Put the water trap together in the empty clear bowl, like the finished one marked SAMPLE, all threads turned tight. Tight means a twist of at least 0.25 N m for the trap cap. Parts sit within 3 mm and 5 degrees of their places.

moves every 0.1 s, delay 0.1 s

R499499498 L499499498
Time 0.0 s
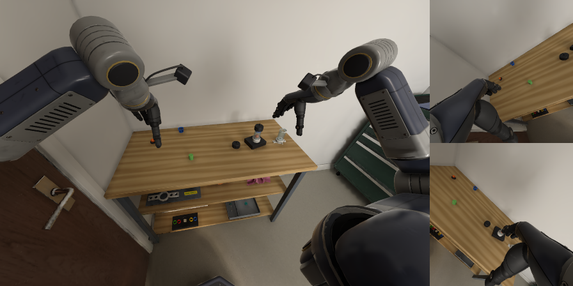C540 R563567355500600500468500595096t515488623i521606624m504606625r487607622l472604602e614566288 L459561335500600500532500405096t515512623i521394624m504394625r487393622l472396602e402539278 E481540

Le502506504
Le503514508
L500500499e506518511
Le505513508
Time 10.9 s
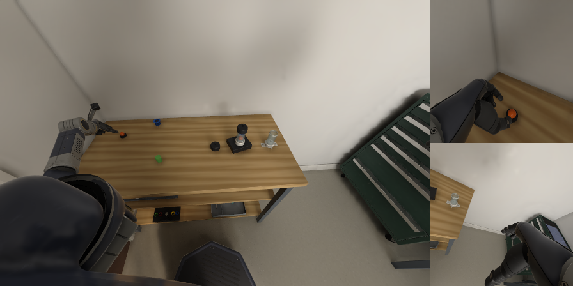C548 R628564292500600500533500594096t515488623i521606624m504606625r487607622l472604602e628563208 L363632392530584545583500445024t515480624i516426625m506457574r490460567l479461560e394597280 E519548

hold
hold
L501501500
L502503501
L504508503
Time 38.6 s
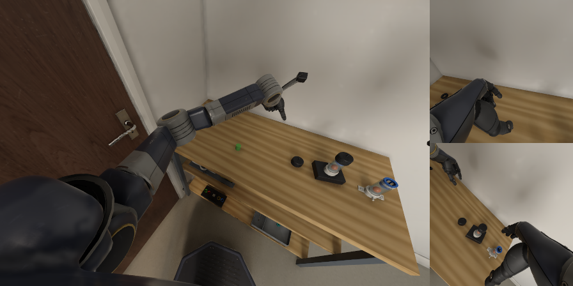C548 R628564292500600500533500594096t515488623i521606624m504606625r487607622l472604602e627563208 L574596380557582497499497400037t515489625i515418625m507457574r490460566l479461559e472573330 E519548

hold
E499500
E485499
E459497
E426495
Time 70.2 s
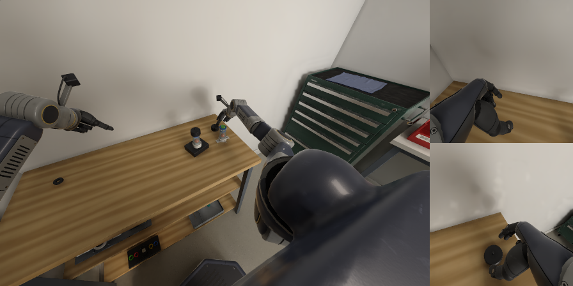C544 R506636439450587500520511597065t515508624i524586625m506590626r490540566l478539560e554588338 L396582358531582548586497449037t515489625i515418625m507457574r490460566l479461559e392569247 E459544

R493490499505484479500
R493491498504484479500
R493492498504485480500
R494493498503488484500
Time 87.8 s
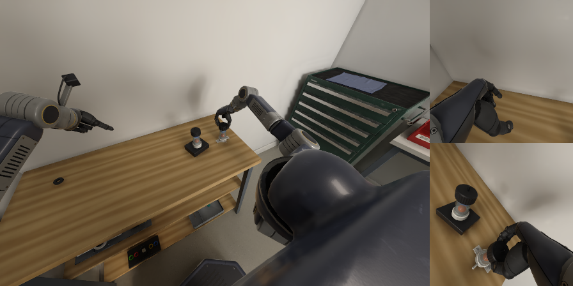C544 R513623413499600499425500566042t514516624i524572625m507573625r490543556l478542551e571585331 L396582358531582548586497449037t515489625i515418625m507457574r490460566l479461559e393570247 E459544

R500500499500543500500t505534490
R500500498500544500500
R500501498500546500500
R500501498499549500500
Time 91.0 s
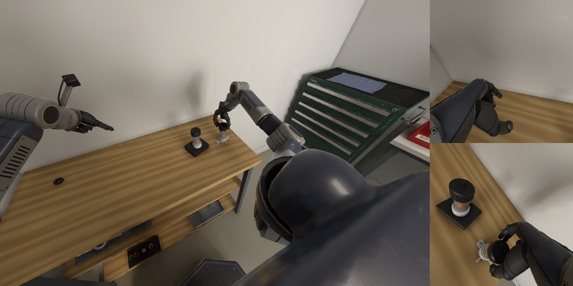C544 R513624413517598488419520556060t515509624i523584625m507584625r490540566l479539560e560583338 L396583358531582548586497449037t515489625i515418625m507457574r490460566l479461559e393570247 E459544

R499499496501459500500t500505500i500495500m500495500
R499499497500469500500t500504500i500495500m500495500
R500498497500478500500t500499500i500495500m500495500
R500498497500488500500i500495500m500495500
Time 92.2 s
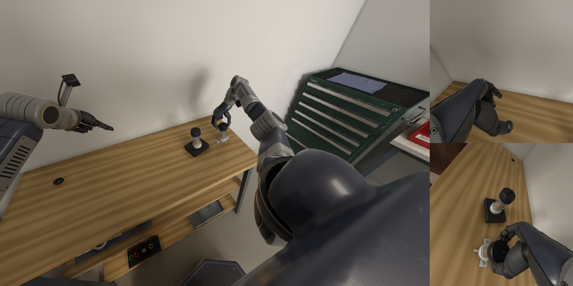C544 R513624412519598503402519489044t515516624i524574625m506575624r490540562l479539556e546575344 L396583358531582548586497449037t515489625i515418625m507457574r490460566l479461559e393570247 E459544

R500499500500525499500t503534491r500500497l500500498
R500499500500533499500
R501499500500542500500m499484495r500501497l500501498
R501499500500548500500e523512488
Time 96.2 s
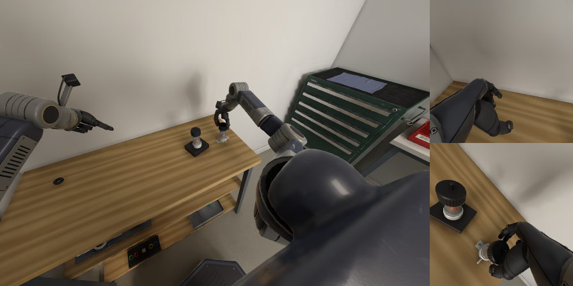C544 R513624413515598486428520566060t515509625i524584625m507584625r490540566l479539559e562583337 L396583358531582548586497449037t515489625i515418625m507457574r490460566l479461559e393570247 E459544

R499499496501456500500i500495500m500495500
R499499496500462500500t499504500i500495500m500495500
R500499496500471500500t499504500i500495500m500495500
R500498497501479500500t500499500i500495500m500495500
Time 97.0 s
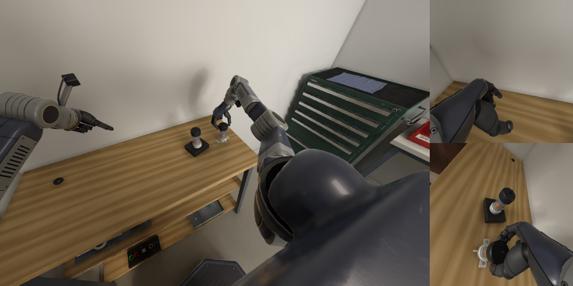C544 R512624412519598503403519488048t515511625i524575625m507574625r490540566l479539559e547574344 L396582358531582548586497449037t515489625i515418625m507457574r490460566l479461559e393569247 E459544

Rt501521497i499491498m499493497r500500497l500501498
Rt502532493i499485497m499487495l501500497
Rt502533492i499484497m499485495r500500497l501501497
Rt503533492i498482496m500483495r500500497l501501498
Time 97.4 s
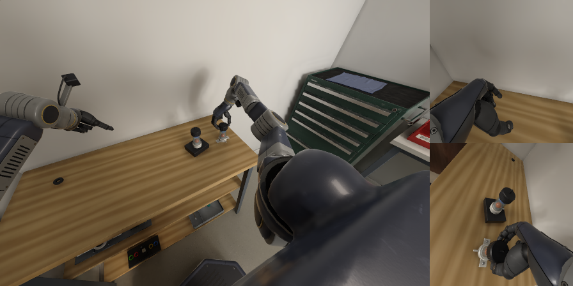C544 R513624412519598503403519489044t515515624i524574625m506574625r490540564l479539557e547574344 L396582358531582548586497449037t515489625i515418625m507457574r490460566l479461559e393569247 E459544

R500499498500504499500r500500497l501500498
R500499498500511499500r500500497l500500498
R501499499500520500500t503534491r500500497l500500498e517507495
R501499499500529500500
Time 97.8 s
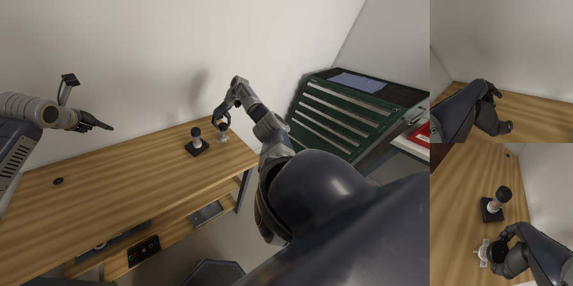C544 R513624413519598501402519500044t515514624i524573625m507573625r490540560l479540554e549576343 L396583358531582548586497449037t515489625i515418625m507457574r490460566l479461559e393569247 E459544

R501499499500538499500r500501497l500501498
R501499500500546499500
R502499500500550500500e521509489
R502499499500551500500t505534491r500501499l500501499
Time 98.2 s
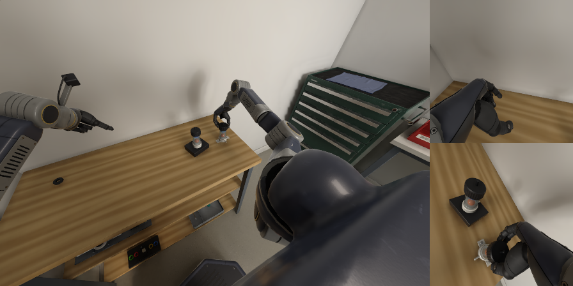C544 R513624413516598489419519556044t514515624i524573625m507573625r490541557l478541552e559581338 L396582358531582548586497449037t515489625i515418625m507457574r490460566l479461559e393569247 E459544

R502499499499551500500
R502499499499551500500
R502499498499550499500m499483494r500501499e494497504
R501499497499550499500
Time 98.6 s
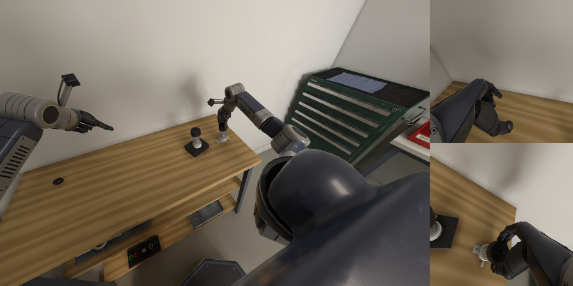C544 R513624413503598481480519596043t515515624i524573625m507573625r490542557l478542551e564584335 L396583358531582548586497449037t515489625i515418625m507457574r490460566l479461559e392570246 E459544

R501499497499551499500
R501499497499551500500e476494511
R501499496499551500500
R501499496499551500500
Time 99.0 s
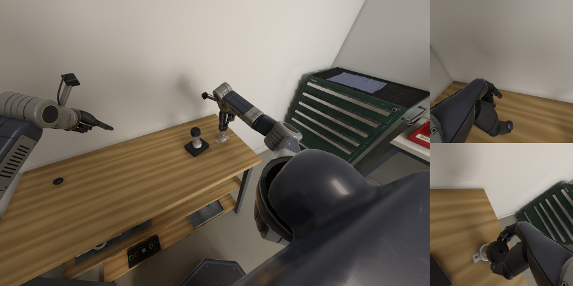C544 R514624413489598484552519583043t515515624i524573625m506573625r490542556l478542551e559582339 L396582358531582548586497449037t515489625i515418625m507457574r490460566l479461559e393570247 E459544

R500499496499551500500e463491512
R500499496499551500500e460488512
R499499496499548500500e460487509
R499499496499542501500
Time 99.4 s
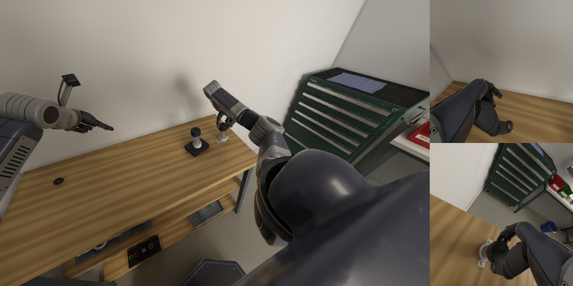C544 R514625413481598496595519525043t515515624i524573625m506573625r490542556l478542551e545579343 L396583358531582548586497449037t515489625i515418625m507457574r490460566l479461559e393570247 E459544

R499499496499533501500t502518498i499491499m500491498
R498499497499525501500t501500500i500499500m500499500
R498499497500516501500t500499500i500501500m500501500
R498499497500507501500t501498500i500503500m500503500
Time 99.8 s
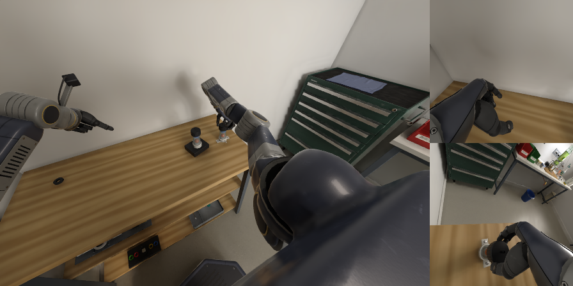C544 R514625412481598505596520480046t514513625i524574626m506574625r490542556l478542551e533575345 L396583358531582548586497449037t515489625i515418625m507457574r490460566l479461559e393570247 E459544

R499499498500497500500t501497500i500503500m500503500
R499499499500489500500t501494500i500508500m500507500r500499502l500499501
R500499499500480500500t500496500i499508500m500508500r500497503l500500503
R501499499500471500500t500499500i499505500m500505500r500499506l500499504
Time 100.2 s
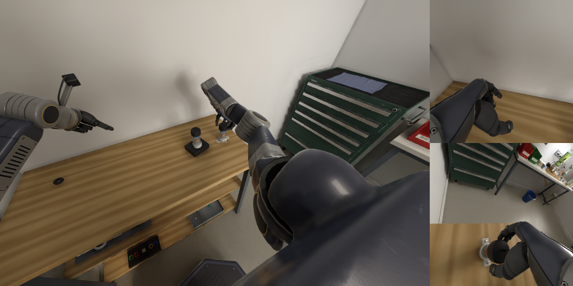C544 R514624413480598503597520488057t515509625i524581626m506580625r490541557l478541552e533575345 L396583358531582548586497449037t515489625i515418625m507457574r490460566l479461559e393570247 E459544

R501499500500462500500r500499504
R500499501500455500500r500500503l501498505e532507494
R499499500500451500500t500501500r500500502l501498503
R498499500500450500500r500500502l501499503
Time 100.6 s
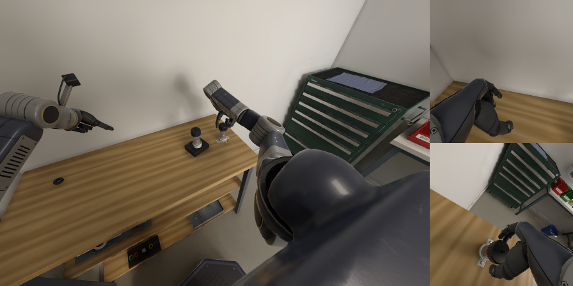C544 R514624413483598491587520546060t515509625i523584626m506584625r490540562l478540557e546579343 L396582358531582548586497449037t515489625i515418625m507457574r490460566l479461559e393569247 E459544

R498499500500450500500r500500502e528504491
R498499500500450500500r500500502
R498499499500450500500r500500502l500500501
R498499499500450500500e516504492
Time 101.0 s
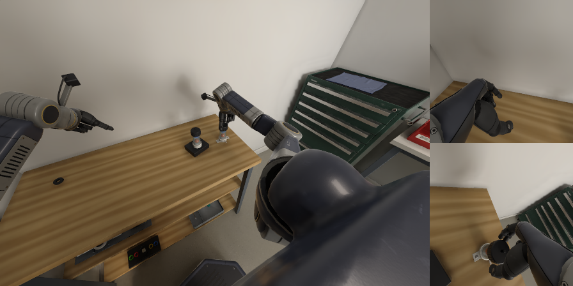C544 R513625413494598481531520593060t515509625i523584626m506584625r490540565l479539559e559582339 L396582358531582548586497449037t515489625i515418625m507457574r490460566l479461559e393569247 E459544

R497498498500450501500
R498498498501450501500
R498499498501449500500e499499501
R499499498500449500500
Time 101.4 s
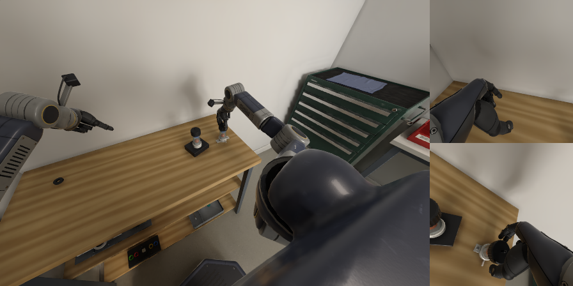C544 R513625413508598482458520589060t515509625i523584626m506584625r490540566l479539560e564584336 L396582358531582548586497449037t515489625i515418625m507457574r490460566l479461559e393570247 E459544

R498498497500450500500
R499499496501450500500
R499499496501452500500t500505500i500496500m500495500
R499499497501458500500
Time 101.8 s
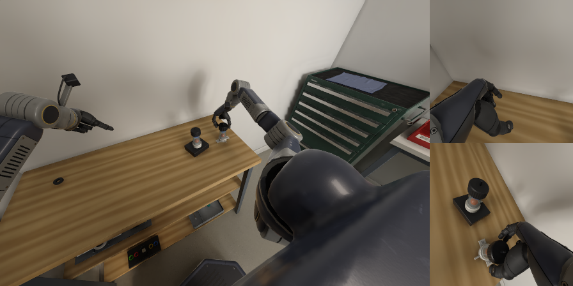C544 R513625413518598493409520536059t515509625i523584626m506584625r490540566l479539560e559581339 L396583358531582548586497449037t515489625i515418625m507457574r490460566l479461559e393570247 E459544

R500499497500466500500i500495500m500495500
R500499497500475500500t500499500i500495500m500495500
R500498497501485500500i500495500m500495500
R500498497501493500500t499499500i500495500m500495500
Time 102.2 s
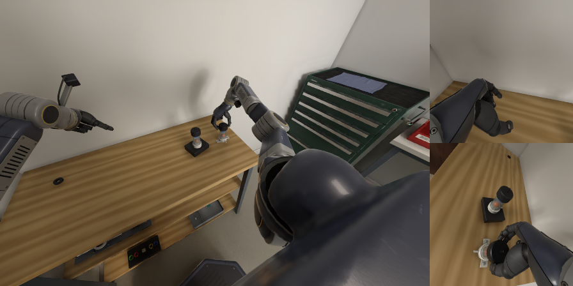C544 R513625412519598502402519491050t516512625i523577626m506576625r490540566l479539560e548575344 L396583358531582548586497449037t515489625i515418625m507457574r490460566l479461559e393570247 E459544

Ri500494500m500495500
Ri500499500m500499500
Rt500514499i500495499m500495499r500500499l500500499
R501499498t501527495i499489497m500490496r500500497l501500497
Rt503535492i498484496m500484494
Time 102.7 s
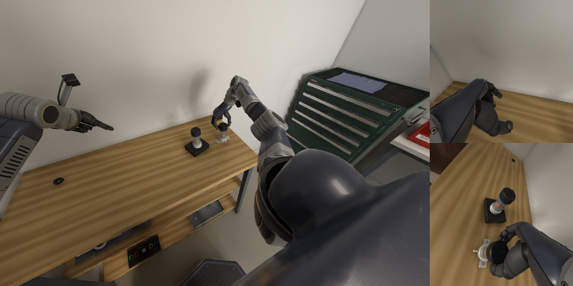C544 R513624412519598503403519488047t515512625i524574626m506574626r490540566l479539560e547574344 L396583358531582548586497449037t515489625i515418625m507457574r490460566l479461559e393570247 E459544

R500499498500504499500t503532492i498484496r500500497l501500497
R500499498500512499500t503534491i498481496m500482494r500500497l501500497e510502498
R500499499500521500500
R501499499500529500500r500500497l500500498
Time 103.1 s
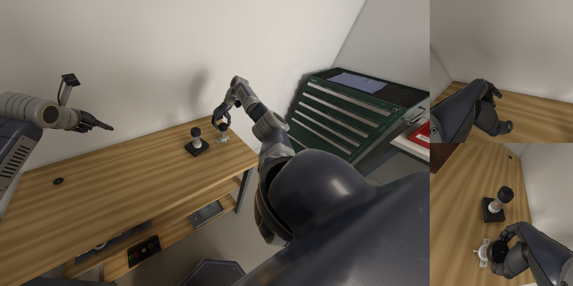C544 R513625412520598501402520496044t515515625i524573625m506573625r491540562l479539556e549575343 L396583358531582548586497449037t515489625i515418625m507457574r490460566l479461559e393569247 E459544

R501499500500538500500t504534491r500500497l500500498
R501499500500545499500
R501499500500549499500t505534491r499501498l500501498e520508490
R502499499500551500500
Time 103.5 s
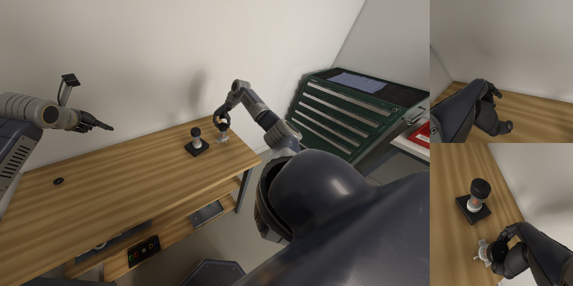C544 R513625413517598491414519547044t514515625i524573626m506573625r491540558l479539553e559581338 L396583358531582548586497449037t515489625i515418625m507457574r490460566l479461559e393570247 E459544

R502499499500551500500
R502499498499551500500
R502499498499551499500t505534491r500502499l500501499e494496504
R501499498499550499500
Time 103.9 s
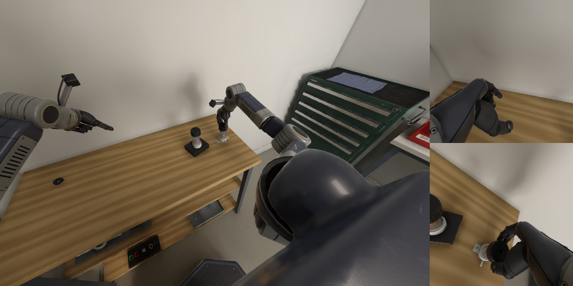C544 R513625413505598482471519594044t515515625i524574626m506574625r490540557l479540552e565583335 L396583358531582548586497449037t515489625i515418625m507457574r490460566l479461559e392570247 E459544

R501499497499550499500
R501499497499551500500e476492512
R501499497499551500500
R500499496499551500500
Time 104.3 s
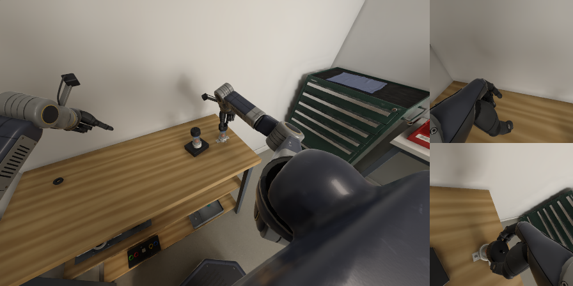C544 R514625413490598483544519588044t515515625i524573626m506573625r490542556l478541551e559581339 L396582358531582548586497449037t515489625i515418625m507457574r490460566l479461559e392569247 E459544

R500499496499551500500
R500499496499551500500e460490511
R499499496499547500500e461487509
R499499497499541501500
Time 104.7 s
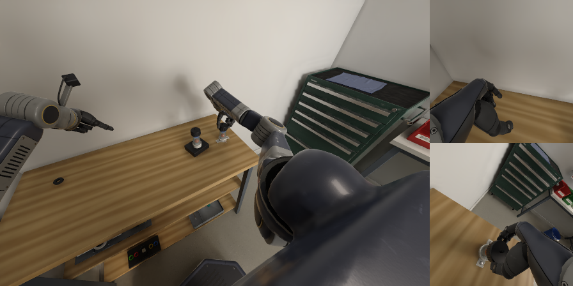C544 R514625413481598495592519533044t515515625i524573626m506573625r490542556l478541551e545579343 L396583358531582548586497449037t515489625i515418625m507457574r490460566l479461559e393570247 E459544

R499499497499534501500t503518497i498491498m500491498
R498499497499525501500t501500500i500500501m500499500
R498499498500516501500t501498500i500502500m500501500
R499499498t501497500i500502500m500502500
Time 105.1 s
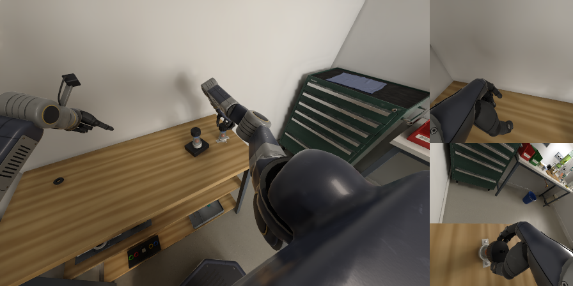C544 R514625412481598504597519483045t515514625i524574626m506574625r490542556l478541551e533575345 L396583358531582548586497449037t515489625i515418625m507457574r490460566l479461559e393570247 E459544

R499499498500497501500t501497500i500503500m500503500
R499499498499489501500t500495500i500508500m500507500r500499502l500499501
R500499499500480500500t500496500i500510499m500509500r500497503l501497503
R501499500500471500500t500499500i499506499r500499506l501499505
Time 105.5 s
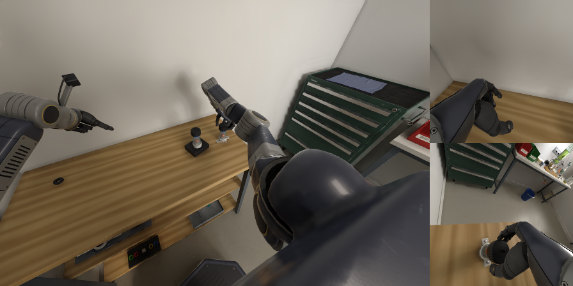C544 R514625412480598503597520484054t515510625i524579626m506579626r490542557l478541551e533575345 L396583358531582548586497449037t515489625i515418625m507457574r490460566l479461559e393570247 E459544

R500499500500462500500t500501500i499501500m500502500r500500504l500499504e528508496
R500499500500455500500i500499500r500499503l500499503
R499499500500451500500t500501500i500499500r500500502l500500502
R498499500500450500500r500500502l501500502e531505491
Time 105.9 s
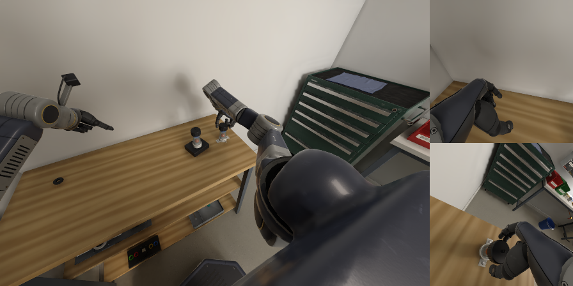C544 R514625413482598493591520538061t515509625i524584626m506585626r490540562l478539556e546579343 L396582358531582548586497449037t515489625i515418625m507457574r490460566l479461559e393569247 E459544

R498499500500450500500r500500502
R498499499500450500500r500500502l500500502
R498499499501450500500r500500502e522504491
R498499499501450501500
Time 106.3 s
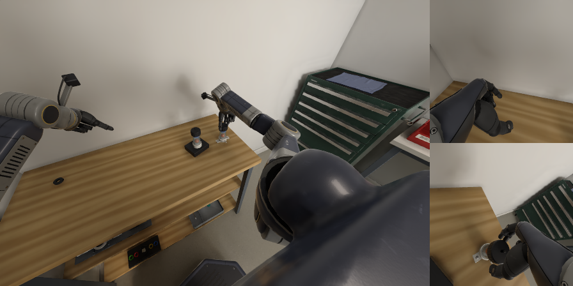C544 R514625413492598482540520590060t515509625i524584625m506584626r490540565l479539559e559582339 L396583358531582548586497449037t515489625i515418625m507457574r490460566l479461559e393570247 E459544

R498498498500450500500
R497499498500450500500e504500498
R498499498500449500500
R499499498500449500500
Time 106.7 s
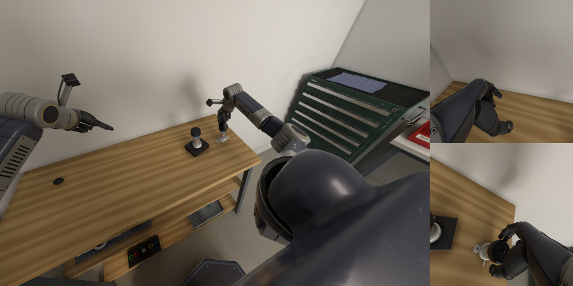C544 R513625413507598481467520592060t515509625i524584625m506584626r490540566l478539560e564582336 L396582358531582548586497449037t515489625i515418625m507457574r490460566l479461559e393570247 E459544

R498499497500449500500
R498499496501450500500
R499498496501453500500t500504500i500495500m500495500
R500498497500458500500
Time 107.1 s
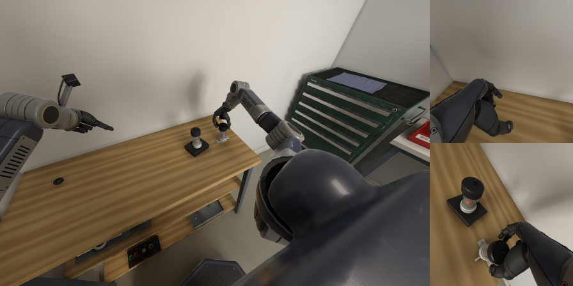C544 R513625413518598491412520544060t515509625i524584625m506584626r490540566l478539560e559581339 L396583358531582548586497449037t515489625i515418625m507457574r490460566l479461559e393570247 E459544

R500499497500466500500t500504500i500495500m500495500
R500499497501475500500t500504500i500495500m500495500
R500498497501484500500t500499500i500495500m500495500
Ri500495500m500494500
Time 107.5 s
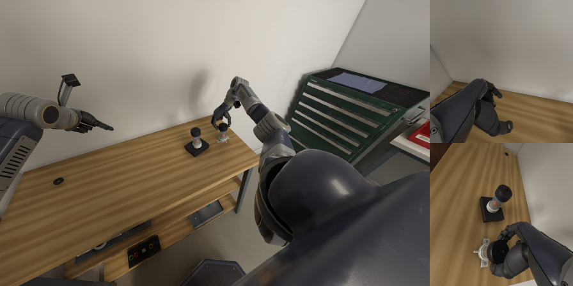C544 R513625413520598502402520494050t515513625i524578625m506578626r490540566l478539560e548575343 L396583358531582548586497449037t515489625i515418625m507457574r490460566l479461559e393570247 E459544

Ri500499500m500494500
Rt499502500i500499500m500499500
Rt500515499i499494499m500494498r500500499l501501499
Rt501527495i499488497m500489495r500500497l501500497
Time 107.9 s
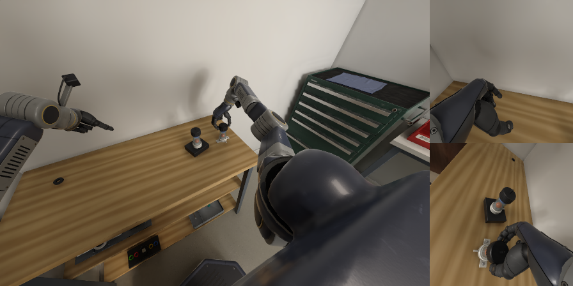C544 R513625412519598503403520488048t515512625i524575626m506574626r490540566l478539560e547574344 L396583358531582548586497449037t515489625i515418625m507457574r490460566l479461559e393570247 E459544

R500499498500500500500t502534492i498483496m499484494l501500497
Rr500500497l501500497
Rt502533491i498482496m499482494r500500497l501500497
R500499498500504500500r500500497
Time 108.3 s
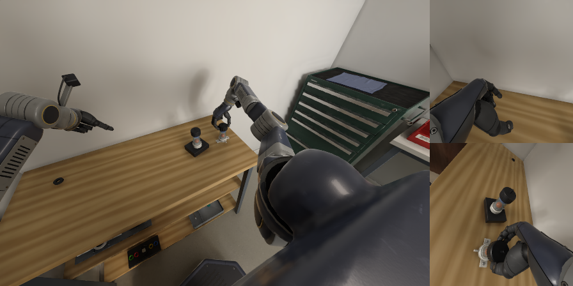C544 R513625412519598503403519488044t516515625i524574625m506574625r490540562l479539556e546574344 L396583358531582548586497449037t515489625i515418625m507457574r490460566l479461559e393570247 E459544

R500499499500511500500r500500497l500500498e509502498
R500499499500521499500
R501499500500530499500t502534491r500501497l500501498
R501499500500538500500
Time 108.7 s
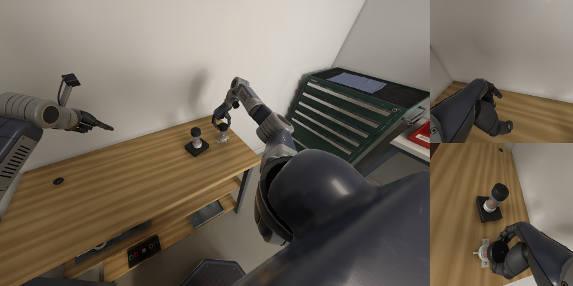C544 R513625413520598498403520511043t515515625i524573625m505573625r491540559l479539554e552576342 L396583358531582548586497449037t515489625i515418625m507457574r490460566l479461559e393570247 E459544

R501499500500545500500e525512488
R502499500500549500500r499501499l500501499
R502499500500550500500
R502499499500551500500
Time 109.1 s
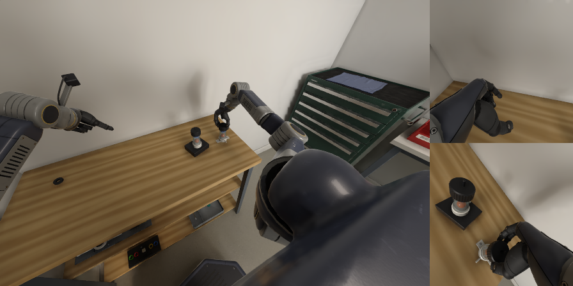C544 R513625413513598486431519570043t515515624i524573625m505573625r490541557l479541552e562582337 L396582358531582548586497449037t515489625i515418625m507457574r490460566l479461559e393569247 E459544

R502499499499551500500r500501499l500501499e502496500
R502499498499551500500
R502499498499551499500
R502499497499551500500
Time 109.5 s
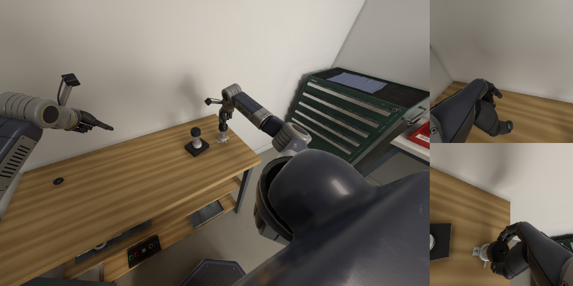C544 R513625413500598481498519598043t515515624i524573625m505573625r490542556l478542551e565582336 L396583358531582548586497449037t515489625i515418625m507457574r490460566l479461559e393569247 E459544

R502499497499551500500e477495510
R502499496499551500500
R502499496499551500500
R501499496499551500500e464492511
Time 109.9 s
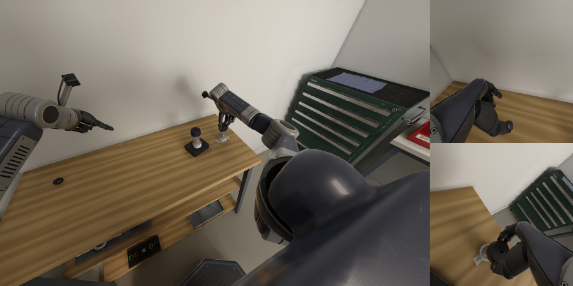C544 R514625413486598487567519572043t515515624i524573625m505573625r490542556l478542551e556580340 L396583358531582548586497449037t515489625i515418625m507457574r490460566l479461559e393570247 E459544

R501499495499551500500e461489511
R500499495499547501500e461490509
R499499496499541501500e463489506
R499499496500533500500t501518497i499491498m500491498r500501500
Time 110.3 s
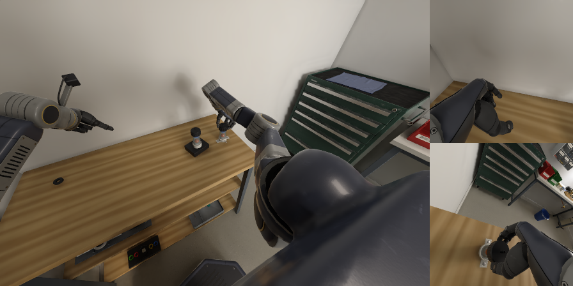C544 R514625413480598499598520509043t515515624i524573625m505573625r490542556l478542551e542577344 L396583358531582548586497449037t515489625i515418625m507457574r490460566l479461559e393569247 E459544

R499499496500524500500t501500500i500500501m500499500r500500499
R499499497500515501500t500498500i500501500m500501500r500499500
R499499497500507501500t500498500i500502500m500502500r500499500
R499499498500497501500t500497500i500503500m500503500
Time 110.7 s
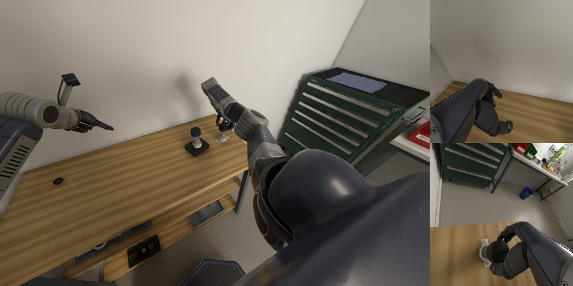C544 R514625412481598505595520477048t515513625i524575626m505575625r490541556l478542551e532574345 L396582358531582548586497449037t515489625i515418625m507457574r490460566l479461559e393569247 E459544

R500499499500488500500t500494500i500508500m500508500r500500502l500499501
R501499499500479500500t500496500i499508500m501509500r500499504l500499503
R501499500500471500500t500499500m501506500r500499507l501497504
R500499501500463500500i500501500m501501500l501498505
